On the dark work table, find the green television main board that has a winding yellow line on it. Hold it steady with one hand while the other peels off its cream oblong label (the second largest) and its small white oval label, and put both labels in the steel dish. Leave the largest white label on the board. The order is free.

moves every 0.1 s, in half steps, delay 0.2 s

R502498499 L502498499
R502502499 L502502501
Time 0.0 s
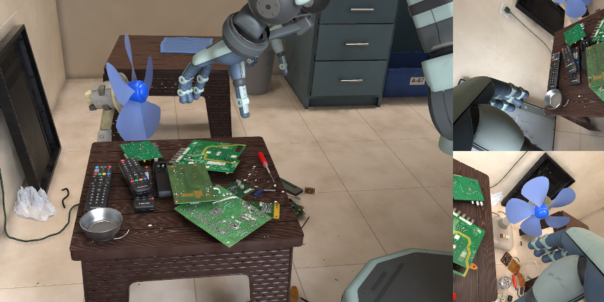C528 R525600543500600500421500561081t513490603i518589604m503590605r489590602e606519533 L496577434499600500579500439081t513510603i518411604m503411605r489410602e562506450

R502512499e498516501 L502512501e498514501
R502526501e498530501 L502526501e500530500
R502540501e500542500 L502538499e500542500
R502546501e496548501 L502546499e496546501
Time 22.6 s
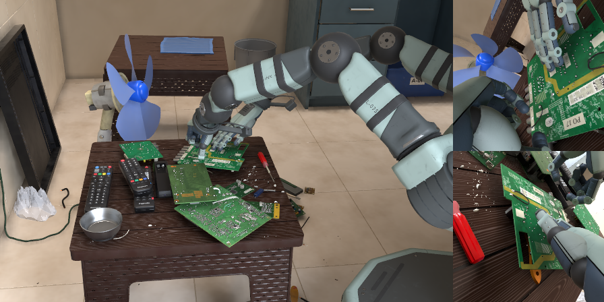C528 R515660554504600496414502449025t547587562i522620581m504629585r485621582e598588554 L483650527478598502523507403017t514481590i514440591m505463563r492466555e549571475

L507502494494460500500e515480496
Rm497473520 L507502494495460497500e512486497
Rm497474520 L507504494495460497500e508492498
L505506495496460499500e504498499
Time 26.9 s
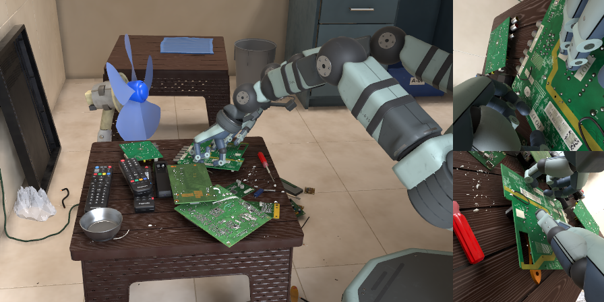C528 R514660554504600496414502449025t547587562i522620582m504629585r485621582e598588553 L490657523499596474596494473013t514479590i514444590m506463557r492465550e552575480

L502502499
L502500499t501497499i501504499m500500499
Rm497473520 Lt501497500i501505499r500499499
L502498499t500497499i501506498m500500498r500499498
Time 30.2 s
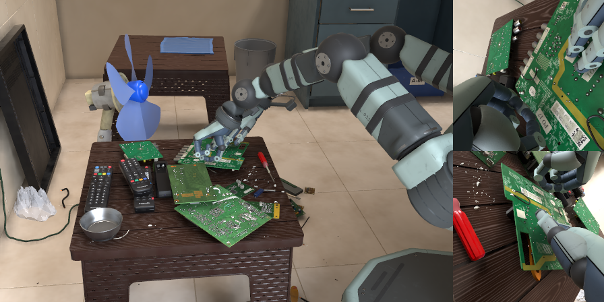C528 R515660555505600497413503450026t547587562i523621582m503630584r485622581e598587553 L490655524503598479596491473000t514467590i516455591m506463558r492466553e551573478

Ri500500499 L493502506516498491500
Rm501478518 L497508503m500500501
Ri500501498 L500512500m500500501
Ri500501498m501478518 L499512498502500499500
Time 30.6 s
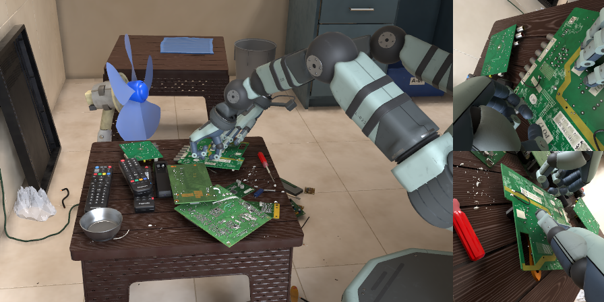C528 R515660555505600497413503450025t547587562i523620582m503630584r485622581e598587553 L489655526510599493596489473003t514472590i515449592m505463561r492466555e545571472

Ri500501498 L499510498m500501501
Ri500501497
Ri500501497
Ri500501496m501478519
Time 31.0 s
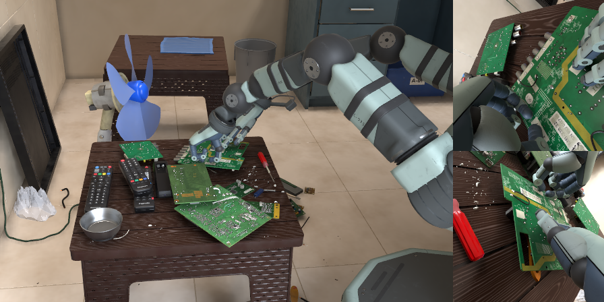C528 R515660555505600497413503450025t547587562i523620582m504630584r485622582e598587553 L489657526510599494596489473004t514472590i515449592m505463562r492466555e545572472

Ri500502496
Ri500502495m501477519
Ri500500499 L499502498
Ri500499502 L503504497
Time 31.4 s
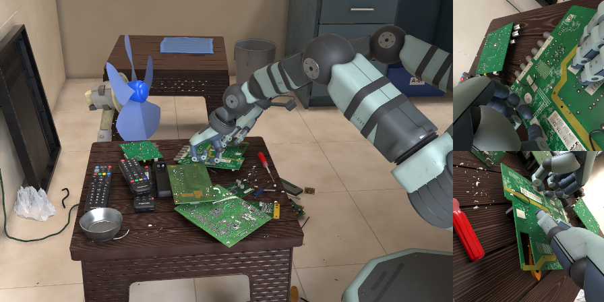C528 R515660555505600497413503450026t547587562i523622579m504630584r485622581e598587553 L489657526510599494596489473003t514472590i515449592m505464562r492466555e545572472

Ri500500501m500476520 L507504496
Ri500500502m500475520 L509502495
Ri500499502 L511502495
Ri500498503 L512502497
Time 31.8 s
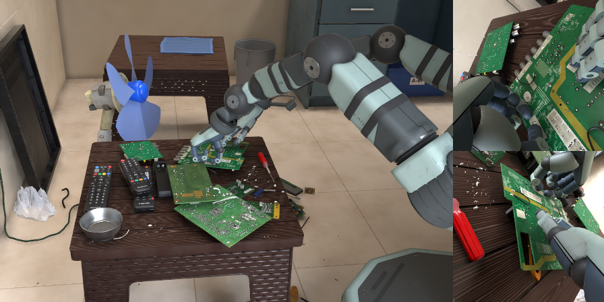C528 R515660555505600497413503450026t547587562i523622579m504630584r485622581e598587553 L490657526510599494596489473003t514472590i515449591m505464562r492466555e545571472

L512502497
Rm501474520 L512502497i500500501
Ri500499500 L511502495
L509502495
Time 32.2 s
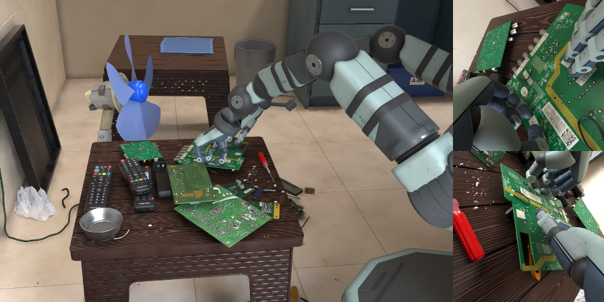C528 R515660555505600497413503450026t547587562i523621581m503630585r485622582e598587553 L493657525510599494596489473003t514472590i515449591m505464562r492466555e546569471

hold
R512536492 L502504499
Ri500500501
Rm501474520
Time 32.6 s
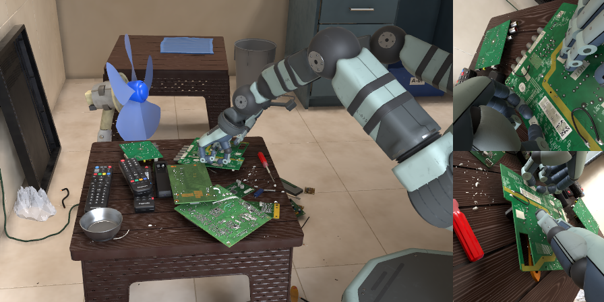C528 R515660555505600497413503450025t547587562i522620581m504629585r485622582e598587553 L494657524510599494596489473003t514472590i515449592m505464562r492466555e546568471

L502504499499498498500
L503504495498494499500
L505502495498494501500
L509502494500496500500
L513502494
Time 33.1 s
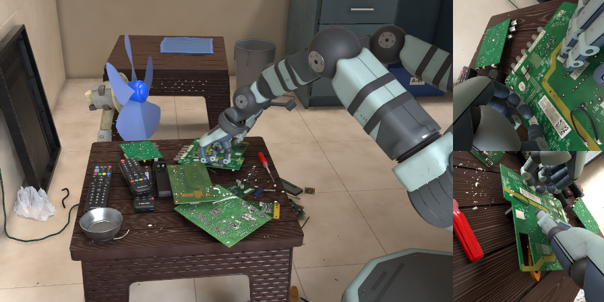C528 R515660555505600497413503450025t547587562i522620581m504629585r485621582e598587553 L495657524510599493596488476003t514472590i515449592m505464562r492466555e547568471

L515502494
Rm500473520 L515502496
L515502496
L512502497
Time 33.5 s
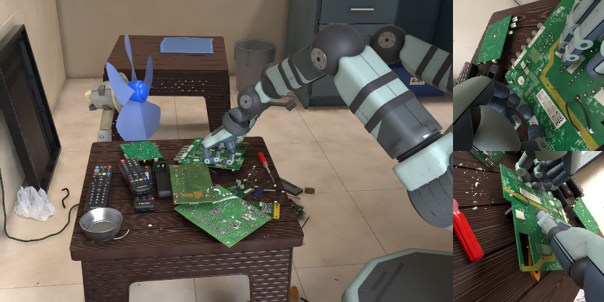C528 R515660555505600497413503450025t547587562i522620581m504629585r485621582e598587553 L498656523510599494597489476003t514472590i515449592m505464562r492466555e548566470

Ri500500499
L502502499i499500500
hold
hold
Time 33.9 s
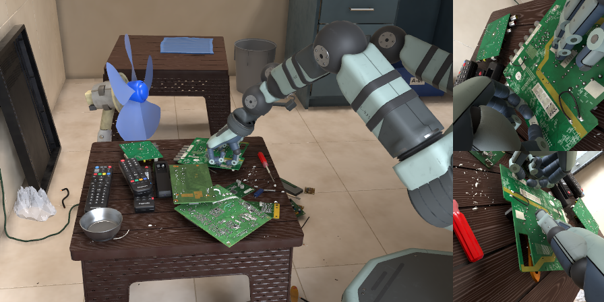C528 R515660555505600497413502450025t547587562i522620581m503629585r485621582e598587553 L500656522510599494597489477003t514472590i515449592m505464562r492466555e548565470

Ri500500501
Rm501474520 L501502498500492500500
L505502495498486501500
L509502495498490501500
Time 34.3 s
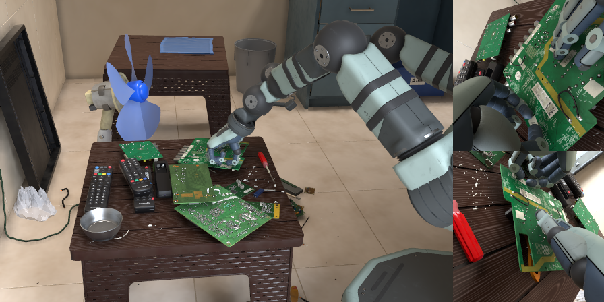C528 R515660555505600497413502450025t547587562i522621581m503629585r485621582e598587553 L500656522510599494597489478003t514472590i515449592m505464562r492466555e549565470

L512502497
L512502497
L511502495
Ri500500499 L513502494
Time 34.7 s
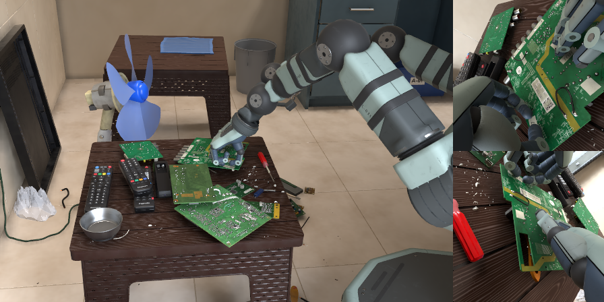C528 R515660555505600497413503450025t547587562i522621581m504629585r485621582e598587553 L502656522510599494598489483003t514472590i515449592m505464562r492466555e550565471

L512502497
Ri500500499 L508502498
Ri500500501
Ri500500501
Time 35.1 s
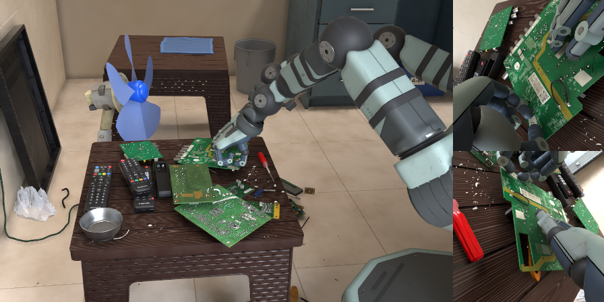C528 R515660555505600497413503450025t547587562i522620581m504629585r485621582e598587553 L505656521510599494598489483003t514472590i515449592m505464562r492466555e551563470

hold
hold
Ri500500499 L496504499501514498500
L493504498501530498500
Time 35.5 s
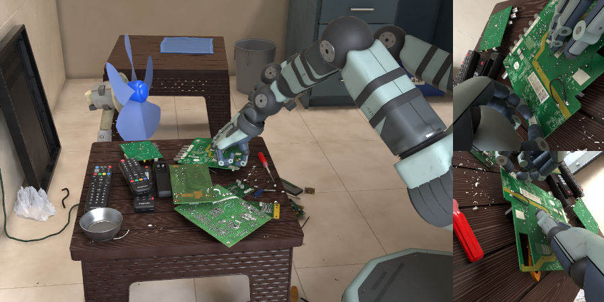C528 R515660555505600497413503450025t547587562i522621581m504629585r485621582e598587553 L505656521510599494598489483003t514472590i515449592m505464562r492466555e551563470

Ri500499500 L492502494502538499500i499499500
Ri500500501 L495502491502536499500
L500502492502524499500
L507502496
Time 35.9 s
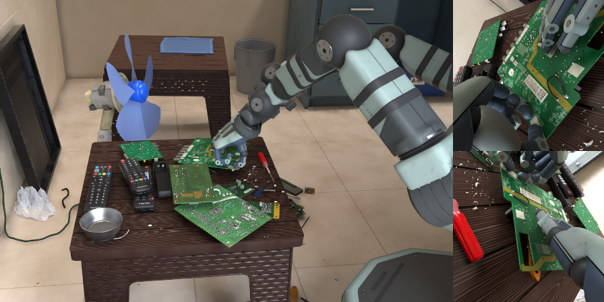C528 R515660555505600497413503450025t547587562i522621581m504629585r485621582e598587553 L504656520509599492591489461003t514472590i515449591m505464562r492466555e548561465

Ri500499500 L512502497
Ri500500499 L514502496
Ri500501499
Ri500501500 L502502499
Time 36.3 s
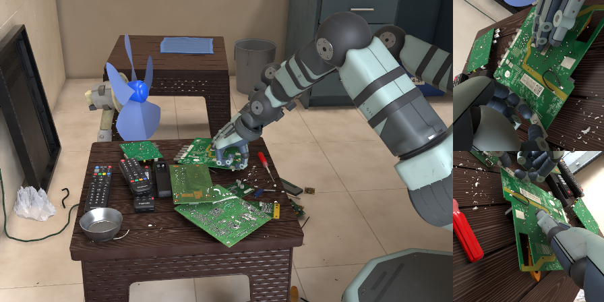C528 R515660555505600497413503450025t547587562i522620581m504629585r485621582e598587553 L506656519509599493589489457003t514472590i515449591m505464562r492466555e548560464

Ri500499501 L500502500
Ri500499501
Lt500502500i499498500
L500496500504508505500i499498501
L499490498508514512500i499498501
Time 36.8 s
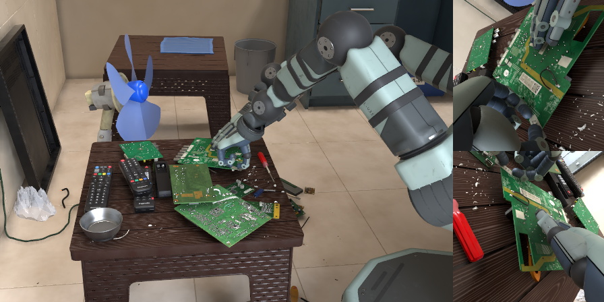C528 R515660555505600497413503450025t547587562i522621581m504629585r485621582e598587553 L506656519509599493589489457004t514472590i515449591m505464562r492466555e548560464

L501488496514510519500i500499500
L505492495519504524500
L509494495522500527500i500501499
L511496493520500528500
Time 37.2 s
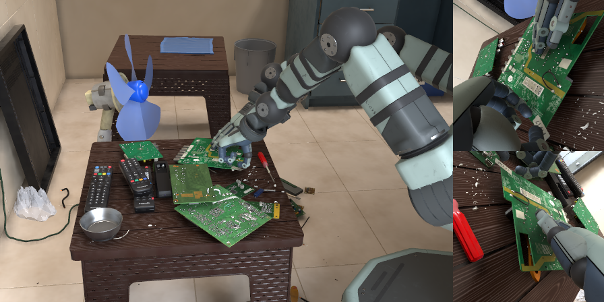C528 R515660555505600497413503450025t547587562i522621581m504629585r485621582e598587553 L506654519498600499587501451006t514474590i515446592m505464562r492466555e550556462

L512498492521500530500
L511502493519500530500
L511504493517498531500
L509506494516498529500e512530544
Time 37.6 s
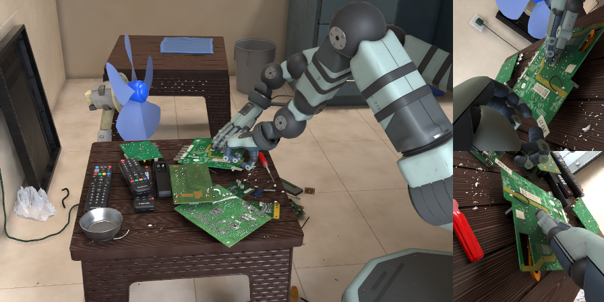C528 R515660555505600497413503450025t547587562i522621581m504629585r485621582e598587553 L508653518480597512585523452006t514474590i515447591m505464562r492466555e553556464

L507506494516500529500e499542544
Rm501473521 L503508495516500529500e494556547
L501508498516500527500e497562551
L502508499514500521500e505560548
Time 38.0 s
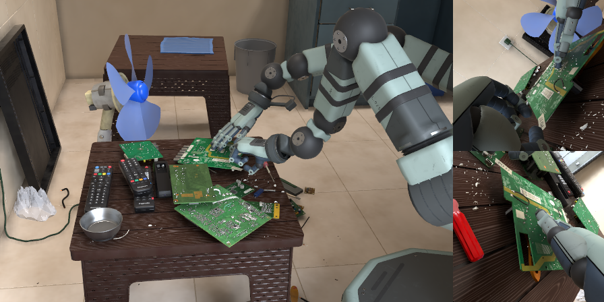C528 R515660555505600497413503450025t547587562i522621581m504629585r485621582e598587553 L509653517458587525576549457006t514474590i515447591m505464562r492466555e556564475

L500506500508500512500
hold
hold
hold
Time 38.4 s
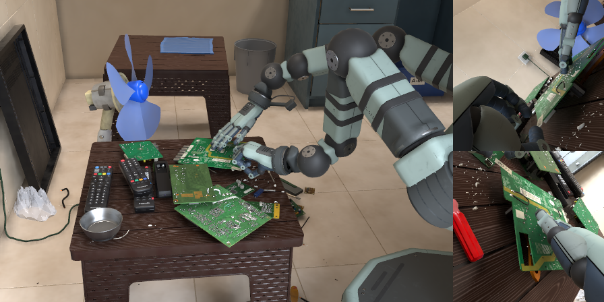C528 R515660555505600497413502450025t547587562i523621581m504629585r485621582e598587553 L509654517448579531569561461006t514474590i515447591m505464562r492466555e557572481

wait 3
Rm501472520
hold
hold
L498506501
Rm501472520 L498512501
L496514501e488516503
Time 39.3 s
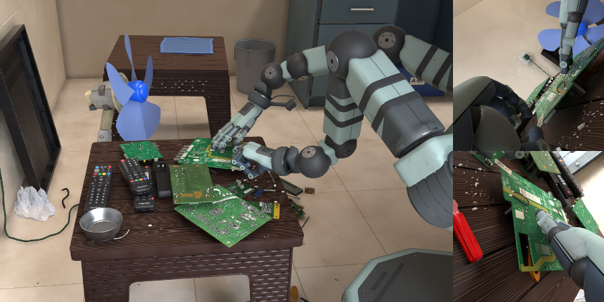C528 R514660555505600497413502450025t547587562i522621581m504629586r485621582e598587553 L509654517447579531569561461006t514474590i515447591m505464562r492466555e557572481

L493512504e481514497
L491508505e477512492
L491506505e478508489
L494502502e485506492
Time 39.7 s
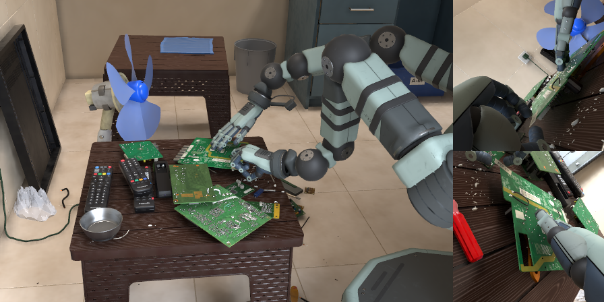C528 R514660555505600497413503450025t547587562i522621581m504629585r485621582e598587553 L508657518447579531569561461006t514474590i515447591m505464562r492466555e555574482

hold
Rm500473520
hold
Lt500499500i500501500
Rm501474520 Lt500496500i500504500
hold
Rm501474520 Lt500496500i500505500
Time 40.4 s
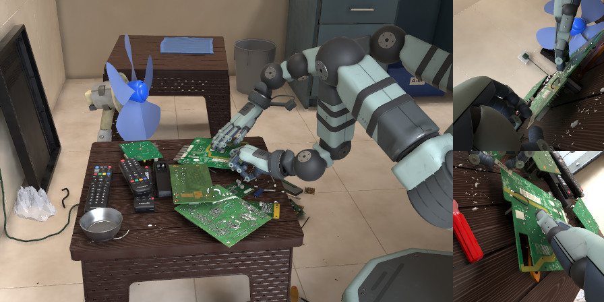C528 R514660555505600497413502450025t547587562i522621581m503629585r485621582e598587553 L507657518447579531569561461006t514474590i515447591m505464562r492466555e552575480

Li500503500
Lt500501499i500501499
Lt501499498i501503498m500500498r500500498
Rm501474520 Lt501498498m500500497
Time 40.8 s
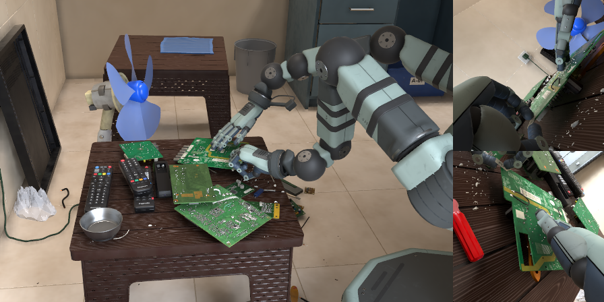C528 R515660555505600497413503450025t547587562i522621581m504629585r485621582e598587553 L508657518447579531569561461001t514471591i515451592m505464562r492466555e552575480

Lt501497499i501504499r500500497
Lt500497499m500500497
Lr500500498
Li500503499m500500497r500500498
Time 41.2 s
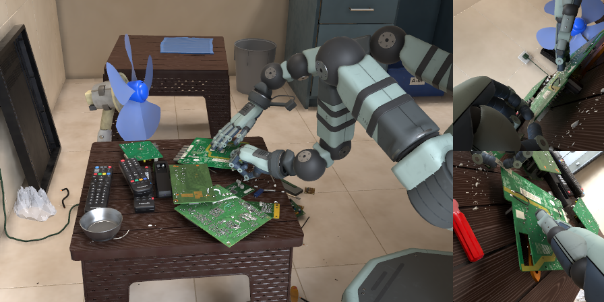C528 R515660555505600497413503450025t547587562i522621581m504629585r485621582e598587553 L507657518447579531569561461001t515471590i516452591m505464560r492466553e552575480

Rm501475520 Lr500500498
Lm500500497r500499498
L499502498
L501502498m500499499r500499499
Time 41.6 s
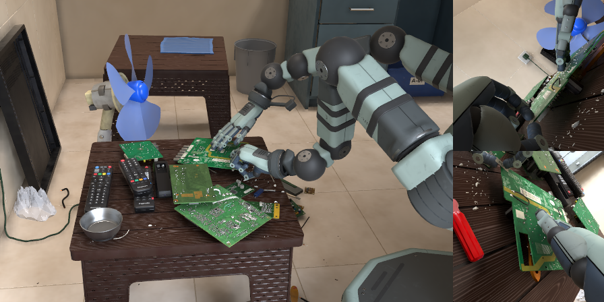C528 R515660555505600497413503450025t547587562i522621581m504630585r485621582e598588553 L507657518447579531569561461000t515470590i515452591m505464556r492466550e552575480

L503500497t500498499r500499499
Ri500499501 L503498497
L503496497
L501496498
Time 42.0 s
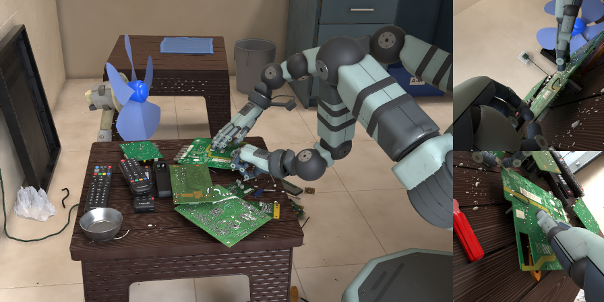C528 R515660555505600497413503450026t547587562i523621581m504630585r485622582e598588553 L508656518447579531569561461000t515470590i515452591m505463555r492465549e552574480

Rm500474521 L500496500
L500494500t500498500r500500501
L499494498i500502500
Rm501475520 L499494498
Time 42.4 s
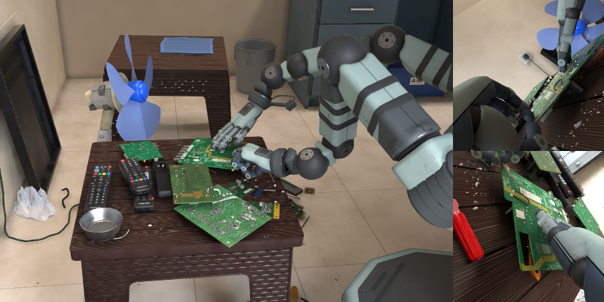C528 R515660555505600497413503450025t547587562i522621581m504630585r485622582e598587553 L509655518447579531569561461000t515469589i516454590m505463555r492465549e553573480

Rm501474520 L499492498t500499500i500502500m500500501
L500490500t500498499
Rm501473520 L500488500i500502499
Rm501474520 L498486499t500498500
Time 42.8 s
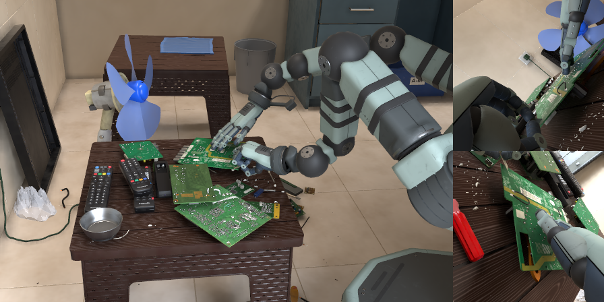C528 R515660555505600497413503450025t547587562i522621581m504630585r485622582e598587553 L509653517447579531569561461000t515468589i516455591m505463555r492465549e553571478

hold
hold
L500502500i500502500
Rm500474520
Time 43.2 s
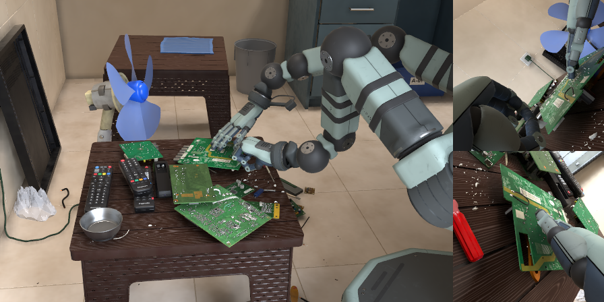C528 R515660555505600497413503450025t547587562i522620581m504629585r485621582e598587553 L509651517447579531569561461000t515467590i516456590m505463556r492465549e553569477

Lt500498499
L498486499
Rm501473520 L495466497499498496500i500502499
L482444488496498493500
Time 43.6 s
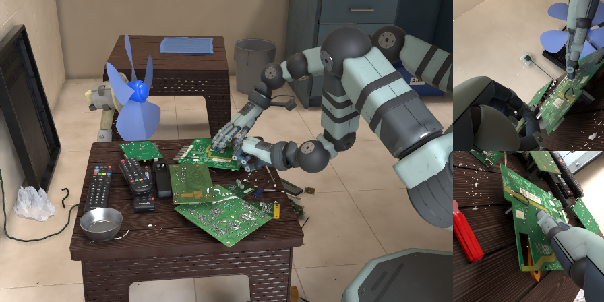C528 R515660555505600497413502450025t547587562i522620581m503629585r485621582e598587553 L509651517447579531569561461000t515467590i516457591m505463556r492465549e553568477

L466430476495498489500
L448434462494498487500
L435448451494498487500
L425464446494498487500
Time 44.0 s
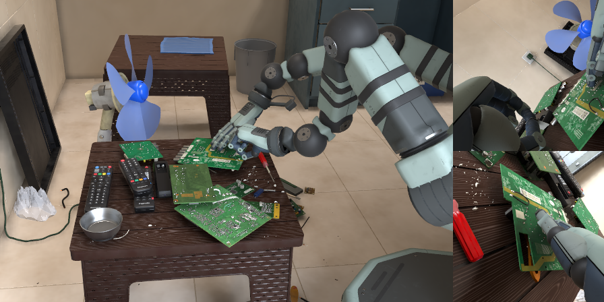C528 R514660555505600497413502450025t547587562i522620581m504629585r485621582e598587553 L504639514451583528573556461000t515467590i516457591m505463556r492465549e549554458

L420474441495498489500
L420484441493498489500
L420488441493498489500
L418492442492498488500
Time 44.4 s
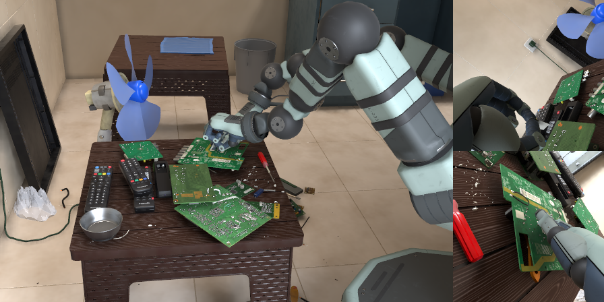C528 R514660555505600497413502450025t547587562i522620581m504629585r485621582e598587553 L489632502458587524578548461000t515467590i516457591m505463556r492465549e541552434

L417494440494498487500
L417498440495498489500
L419500439493496489500e478526456
L420504441493496489500e479528468
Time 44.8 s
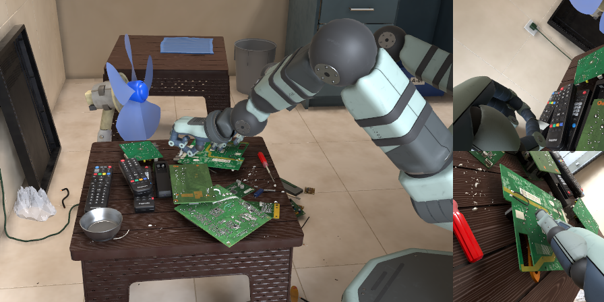C528 R514660555505600497413502450025t547587562i522620581m504629586r485621582e598587553 L472630489466592519583539460000t515467590i516457591m505463556r492465549e537555420

L418506442493496489500
L418510442495498489500
L420514441495498489500
L422528443495496489500
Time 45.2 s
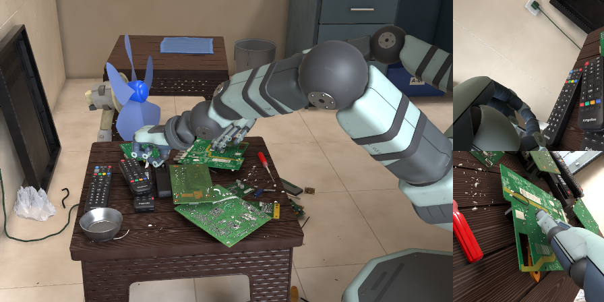C528 R514660555504600497413502450025t547587562i522620581m504629586r485621582e598588553 L455631477472595514586531460000t515467590i516457591m505463556r492465549e533561415

L426538448493496489500
L441558458492496488500
L459578472492498488500t501497499
L480580487495498491500
